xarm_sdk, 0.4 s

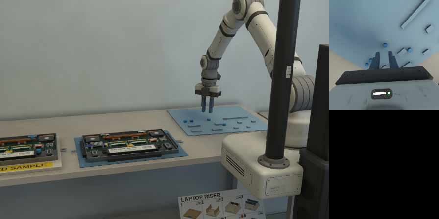R 639 57 882, 0 1 -100, -72 -70 -1, 24. Base. Camera -994 756 1430, 91 -28 -30, -28 -96 1
arm.set_servo_cartesian([638.8, 57.4, 881.5, -179.5, 0.3, -45.7])
arm.set_gripper_position(184)
base.move(0.0, 0.0, 0.0)

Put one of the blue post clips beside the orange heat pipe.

arm.set_servo_cartesian([647.4, 43.6, 868.5, -179.4, -0.1, -46.9])
base.move(0.1, 0.0, 0.0)
